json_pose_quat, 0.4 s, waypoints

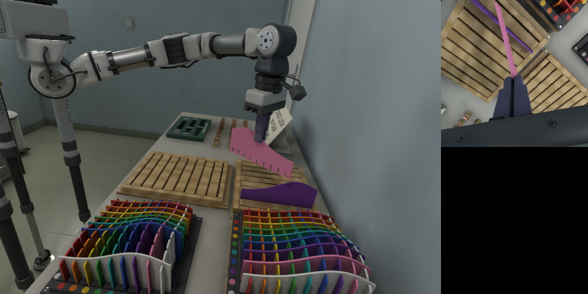R 826 -63 168, 1 0 -100, -58 -81 -1, 2. Base. Camera 768 -636 397, -6 90 -43, 99 11 10
{"arm": {"position": [0.826, -0.063, 0.168], "rotation": [0.003, -0.952, 0.307, -0.003], "gripper": 0.002}, "base": [0.000, 0.000, 0.000]}

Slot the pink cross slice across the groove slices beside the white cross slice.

{"arm": {"position": [0.754, -0.157, 0.180], "rotation": [0.002, -0.744, 0.668, -0.001], "gripper": 0.000}}
